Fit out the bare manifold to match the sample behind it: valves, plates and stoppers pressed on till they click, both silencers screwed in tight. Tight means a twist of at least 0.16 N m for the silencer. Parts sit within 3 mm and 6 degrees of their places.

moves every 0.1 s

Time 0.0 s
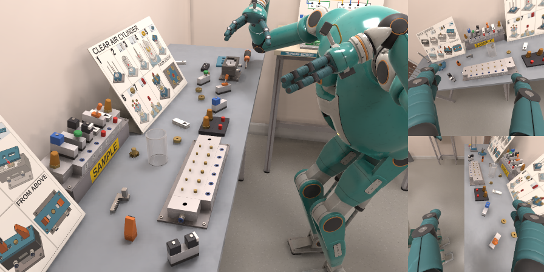C532 R538587563471551419404491528126t500425646i512574647m488574647e566618651 L547576436413548498520539590126t500575645i512426647m488426647e632602398

hold
R500496500e505490508 L501496500
R501487500500500501500e514472519 L502487500500500501500e501489500
R502478501e520457523 L502476500500500502500e503480501
R502473501500500501500e522451521 L502471501e505473501
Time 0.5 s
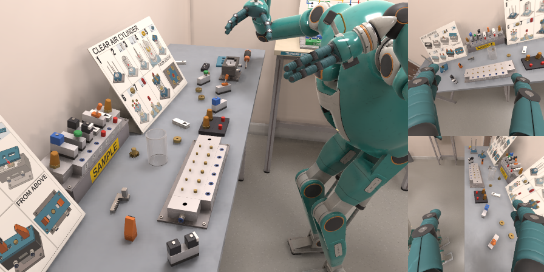C532 R539579563471551419405490528126t500425646i512574647m488574647e571607658 L548568436412547498519540590126t500575645i512426647m488426647e633597398

R501471501e521452517 L502471500500500501500e508469500
R501475500e519458513 L501476500e510470501
R500482500e519465509 L499483500500500499500e511473501
R498491500500500499500e521472507 L497491500500500498500e514477502
R496502500500500498500e516482506 L496501499500500498500e511486501
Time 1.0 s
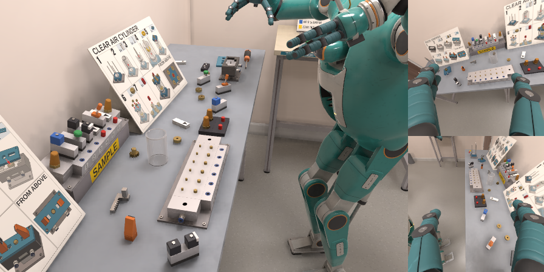C532 R539569563471551419404490528126t500425646i512574647m488574647e581585664 L548558436412547498519540590126t500575645i512426647m488426647e638581398

L497505499500500498500
hold
R500496500
L501498501
L500498501t500496500i500504500m500504500
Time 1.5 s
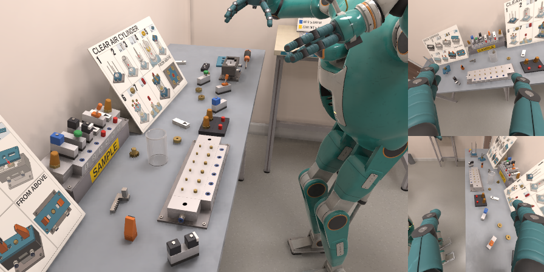C532 R538570563472551419404491528126t500425646i512574647m488574647e583584665 L547560436413549498520539590126t500575645i512426647m488426647e639580398

L496495505501500499500t500488500i500512500m500512500
L490493510502500497500t500488500i500512500m500512500
L481498518503501495500t500490500i500511500m500511500
L475505525505501493500t500493500i500511500m500511500
L476508524505501494500t500495500i500511500m500511500
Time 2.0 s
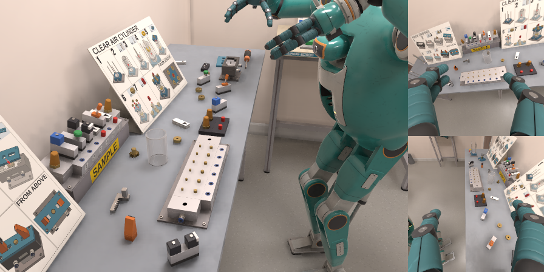C532 R538570563472551419404491528126t500425646i512574647m488574647e583584665 L538560444417556501524532592098t500559646i512444647m488444647e634565397

L481509520503501495500t500495500i500511500m500511500
L484509517503500495500t500494500i500511500m500511500e489466504
Re500501500 L484509516504500494500t500492500i500511500m500511500e475489504
L480513521505500493500t500491500i500511500m500511500e452518506
L476515528505500491500t500491500i500512500m500512500
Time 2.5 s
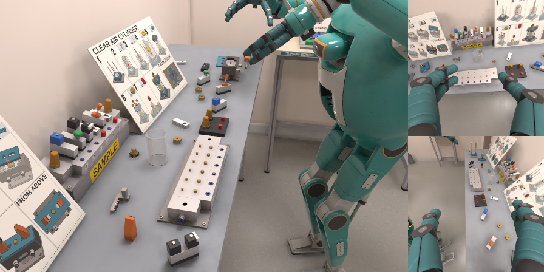C532 R538570563471551419404491528126t500425646i512574647m488574647e583584665 L529566455425565506527523594071t500549646i512461647m488461647e622555399

L474521533504500489500t500491500i500512500m500512500
L475522536504500488500t500491500i500512500m500512500
L477525538504500487500t500492500i500512500m500512500e447510526
L478527538503499486500t500489500i500506500m500506500e451507529
L481528538502498485500t500488500i500505500m500505500
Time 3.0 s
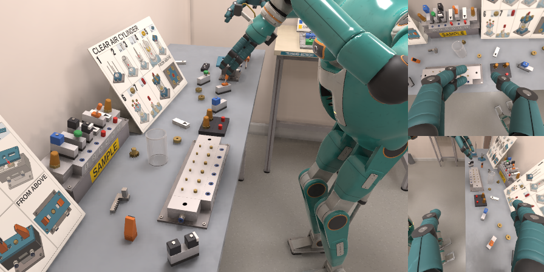C532 R538570563472551419404491528126t500425646i512574647m488574647e583584665 L516580475443582510530509595041t500534646i512476647m488476647e591563412

L485529538502498484500t500487500
L489532538501497483500t500496499i500504499m500504499
L493533538500497483500t500491497i500508498m500508498
L497533537499497483500t500497500i500499500m500499500
L500533535498497483500i500498500m500498500
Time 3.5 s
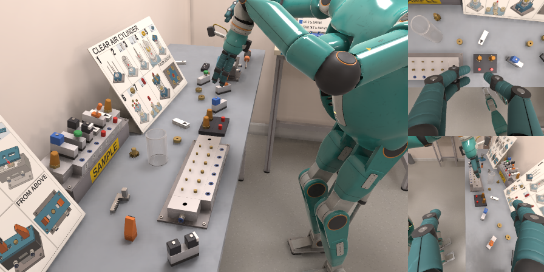C532 R538570563472551419404491528126t500425646i512574647m488574647e583584665 L513598495472596507526500597025t500523645i512481646m488481646e571568432

L503533533498497484500i500496501m500496501e479505535
L507533530497497484500e483498530
L508530525497498486500e487496526
L508527520497498489500
L506522514498498493500
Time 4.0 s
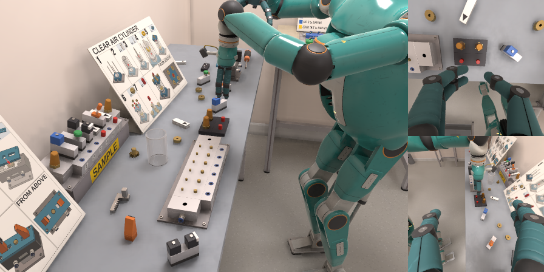C532 R538570563472551419404491528126t500425646i512574647m488574647e583584665 L517614509497600501521500598028t500523646i512478647m488478647e562569448

L504519507499499496500
L502512503499500498500
L501506501
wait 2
L500500500
hold
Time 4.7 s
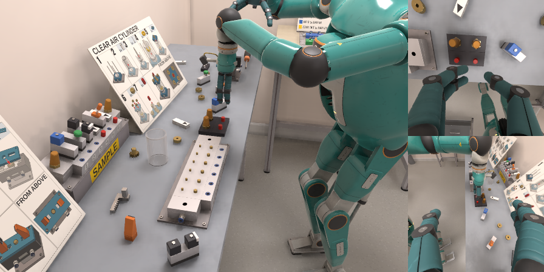C532 R538570563472551419404491528126t500425646i512574647m488574647e583584665 L518619510500600500521500598028t500523646i512478647m488478647e562572450

hold
L500507500
L501515500
L501523500
L501526499
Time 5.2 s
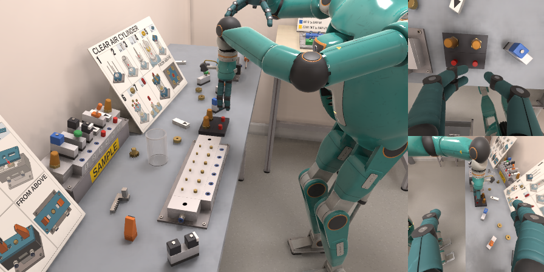C532 R538570563472551419404491528126t500425646i512574647m488574647e583584665 L518626510500600500521500598028t500523646i512478647m488478647e562575450

L500527499
L500523500
L500517500
L500510500
L500505500
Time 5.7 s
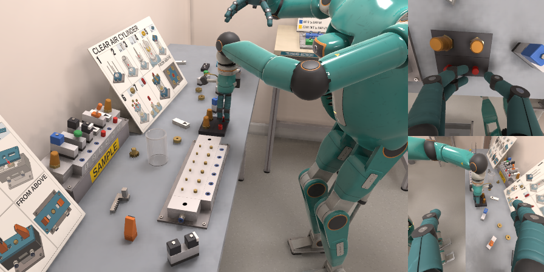C532 R538570563472551419404491528126t500425646i512574647m488574647e583584665 L518636510499600500521500598028t500523646i512478647m488478647e563580450

hold
L500501500
hold
hold
L500500500500501500500
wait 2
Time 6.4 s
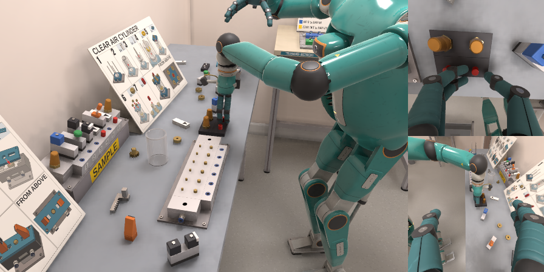C532 R538570563472551419404491528126t500425646i512574647m488574647e583584665 L518636510499600500522500598028t500523646i512478647m488478647e563580450

L500501500t500495500i500505500m500505500
L500502500t500494500
Lt500494500i500506500m500506500
Lt500494500i500506500m500506500
Lt500494500i500506500m500506500
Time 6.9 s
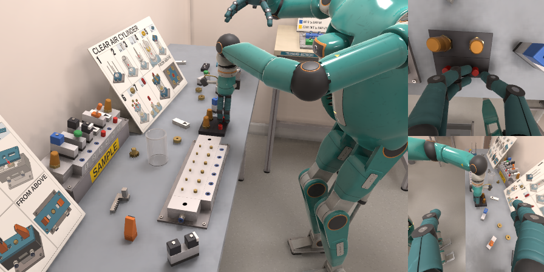C532 R538570563472551419404491528126t500425646i512574647m488574647e583584665 L518637510499600500522500598013t500515646i512485647m488485647e563581450

Lt500494500i500506500m500506500
Lt500494500i500506500m500506500
Lt500499499i500501499m500506499
Lm500506500
Lt500494498i500506498m500502499
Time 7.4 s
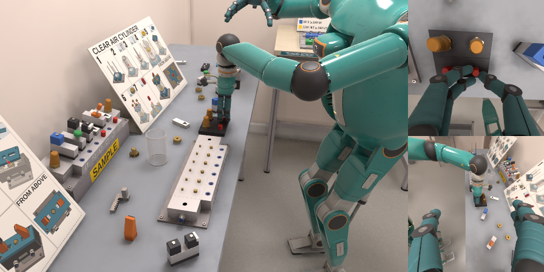C532 R538570563472551419404491528126t500425646i512574647m488574647e583584665 L518637510499600500522500598005t500512646i512487647m488494647e563581450

Lt500488496i500510497m500505497
Lt500484493i500514495m500508495
Lt500485493i500516494m500508496
Lt500487494i500517493m500505498
hold
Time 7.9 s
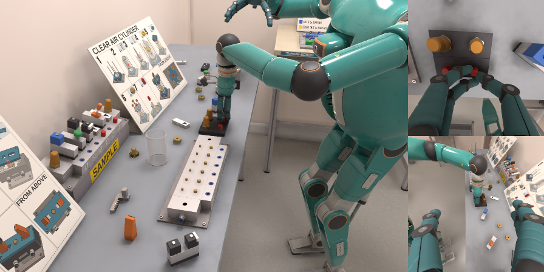C532 R538570563472551419404491528126t500425646i512574647m488574647e583584665 L518637510499600500522500598000t500508645i512486648m488499643e563581450

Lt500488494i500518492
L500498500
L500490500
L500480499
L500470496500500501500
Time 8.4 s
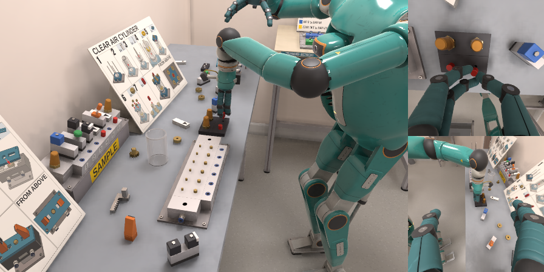C532 R538570563472551419404491528126t500425646i512574647m488574647e583584665 L518631510499600500522500598000t500508645i512486648m488499643e563578450

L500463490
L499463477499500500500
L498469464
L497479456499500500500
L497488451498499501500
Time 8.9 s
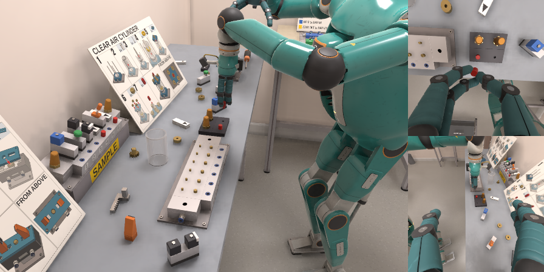C532 R538570563472551419404491528126t500425646i512574647m488574647e583584665 L517615493498600498522502598000t500508645i512486648m488499643e566569440

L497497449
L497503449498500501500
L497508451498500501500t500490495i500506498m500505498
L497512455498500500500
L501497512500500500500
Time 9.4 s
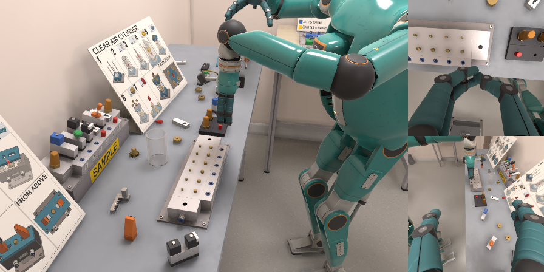C532 R538570563472551419404491528126t500425646i512574647m488574647e583584665 L516618468497600495520505598000t500504643i512497644m488498644e576568426

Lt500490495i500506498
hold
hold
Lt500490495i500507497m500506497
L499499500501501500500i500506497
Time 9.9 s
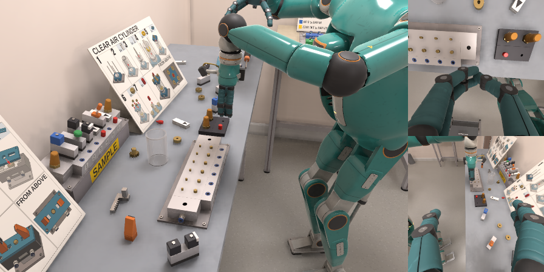C532 R538570563472551419404491528126t500425646i512574647m488574647e583584665 L516615476497600496521504598000t500504643i512497644m488498644e573567429

L498497502502503502500t500497498i500501499m500500499
L498494502503505504500t500506501i500493501m500493502
L498490502504507506500t500511502i500490502m500489503
L497488503505509508500t500510502i500491502
L495486503506511510500m500494501
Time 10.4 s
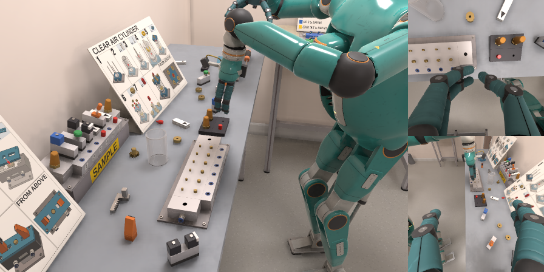C532 R538570563472551419404491528126t500425646i512574647m488574647e583584665 L514611478486599504533500594009t500513645i512488646m488488647e576567426

L495486503506512511500
L495485503505512511500
L495485504505512512500
L495485504505512512500
L495486503504512512500
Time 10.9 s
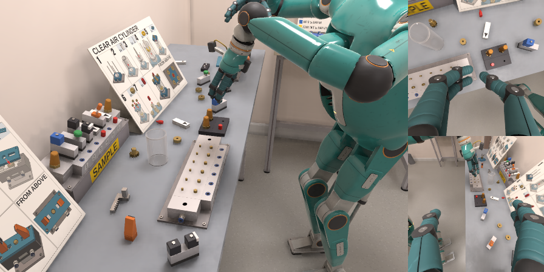C532 R538570563472551419404491528126t500425646i512574647m488574647e583584665 L511603480468593519554502584011t500515646i512487647m488486646e582566419

L495485503504512513500
L496486504504511513500
L495486503503511513500
L495486503502510514500
L495485504502510514500
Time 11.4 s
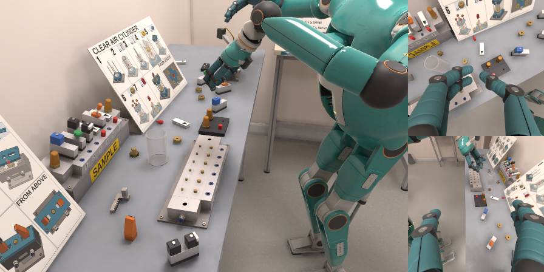C532 R538570563472551419404491528126t500425646i512574647m488574647e583584665 L508594482451581532568513572011t500515646i512487647m488486647e588567414

L495486504502510514500
L495486503502509514500
L495487503501508514500
L496488503501508513500
L496490503501507511500
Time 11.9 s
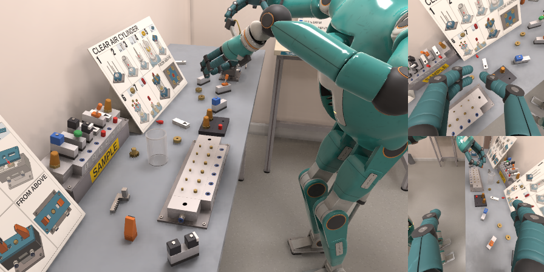C532 R538570563472551419404491528126t500425646i512574647m488574647e583584665 L505587484438566543574529561011t500515646i512487647m488486647e593569411

L497493502500505509500
L498494502500503507500
hold
hold
hold
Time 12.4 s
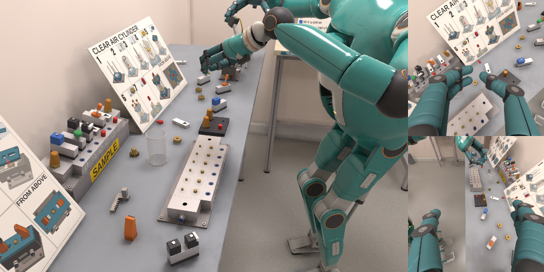C532 R538570563472551419404491528126t500425646i512574647m488574647e583584665 L504585485435561545573535558011t500515646i512487647m488486647e595570410

B506499496
B520496487
L497501500 B535493478
B543491473
B542491474
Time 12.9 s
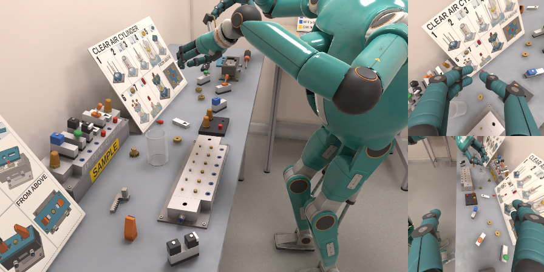C532 R524571571466551421406491534126t500425646i512574647m488574647e577584669 L485585496438561549577535553011t500515646i512487647m488486647e575570414

B531494481
B513498492
hold
hold
hold
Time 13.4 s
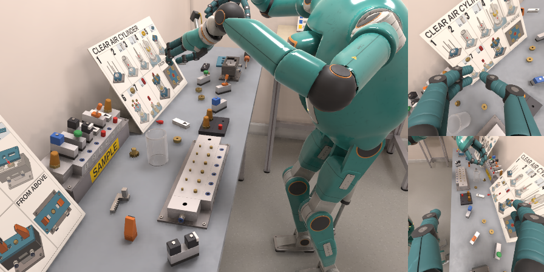C532 R521570574464551422407491536126t500425646i512574647m488574647e574584671 L480584499439561551578535551011t500515646i512487647m488486646e563570416

hold
hold
hold
hold
hold
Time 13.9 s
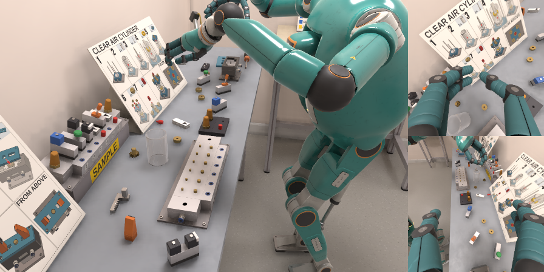C532 R520570574464551422407491536126t500425646i512574647m488574647e574584671 L480585499439561551578535551011t500515646i512487647m488486646e563570416

hold
L498506501497502501500
L498511502494504501500
L496517504491505502500
L494522506488507503500
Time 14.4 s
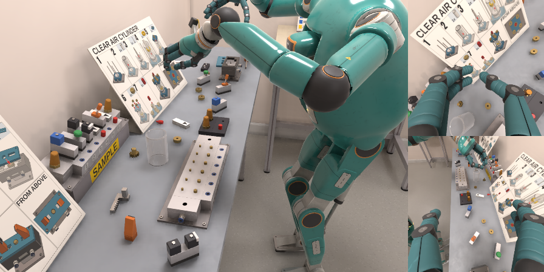C532 R520570574464551422407491536126t500425646i512574647m488574647e574584671 L478591501441565548580542542011t500515646i512487647m488486647e561571418

L493527507486508503500
L492528507485509502500
L492529507484510502500
L492529507484510502500
L493529507485510502500
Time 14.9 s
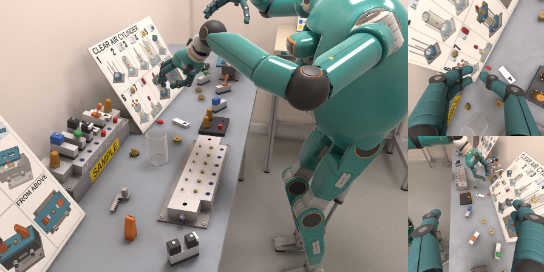C532 R520570574464551422407491536126t500425646i512574647m488574647e574584671 L474606504446575538583553514011t500515646i512487647m488486647e554574425

L493528507485511502500
L492528507485511501500
L492529507485511500500
L493528507486511500500
L493526507487511501500
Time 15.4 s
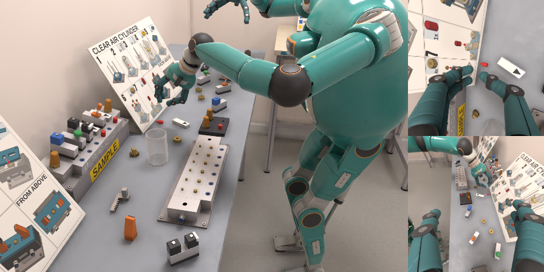C532 R520570574464551422407491536126t500425646i512574647m488574647e574584671 L470622508452583528582554481011t500515646i512487647m488486647e547576433

L494523506489509500500
L495519505491508500500
L496515504493506500500
L497511503495504500500
L499505501497502500500
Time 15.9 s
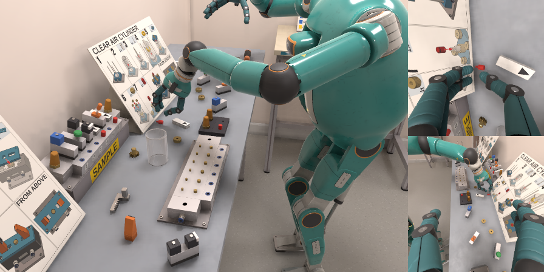C532 R520570574464551422407491536126t500425646i512574647m488574647e574584671 L468631510455587522579550464011t500515646i512487647m488486647e543578440

L500502500
hold
hold
hold
Lt500489497
Lt500484492
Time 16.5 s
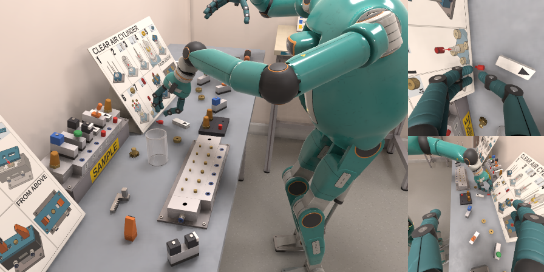C532 R520570574464551422407491536126t500425646i512574647m488574647e574584671 L468631510455587521579550464006t500509644i512487647m488486647e543578440

Lt500484492
Lt500485490
Lt500486489
Lt500487489
Lt500488488
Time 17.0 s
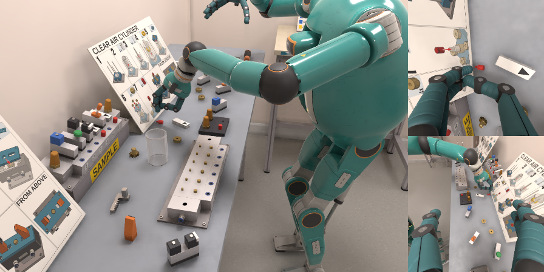C532 R520570574464551422407491536126t500425646i512574647m488574647e574584671 L468631510455587521579550464000t500487629i512486647m488486647e543578440

Lt500489487
Lt500490488
Lt500491486
Lt500494494
Lt500497496
hold
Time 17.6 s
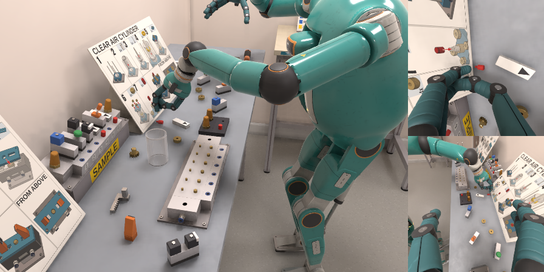C532 R520570574464551422407491536126t500425646i512574647m488574647e574584671 L468631510455587521579550464000t500477618i512484647m488484647e543578440

L501503500499498498500
L502507500498496496500
L503514500498495495500t500497496
L503518499498495495500
L502517499t500497496
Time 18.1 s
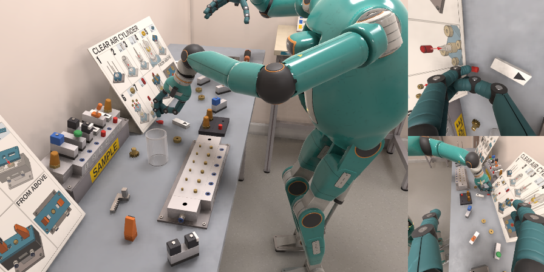C532 R520570574464551422407491536126t500425646i512574647m488574647e574584671 L469636509460590516584543468000t500477617i512484647m488484647e541579443

L500512500
L500507500t500497495
hold
Lt500497495
Lt500497495
L500501500t500496494
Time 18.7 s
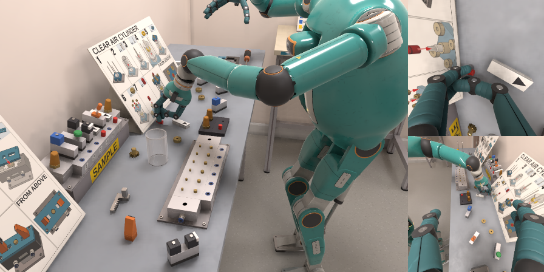C532 R520570574464551422407491536126t500425646i512574647m488574647e574584671 L469640509460590515585543468000t500476616i512484647m488484647e541581444

hold
Lt500497493
Lt500497492
Lt500497491
L500501500500499499500
L501502501500497499500t500497494
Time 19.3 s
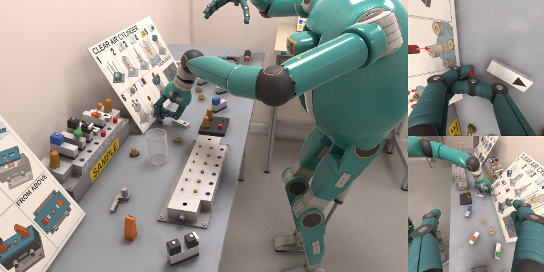C532 R520570574464551422407491536126t500425646i512574647m488574647e574584671 L469640509460591515585542469000t500475612i512484647m488484647e541581444

L501503501
L501503500t500497494
L500504499
L500504500
L500504500
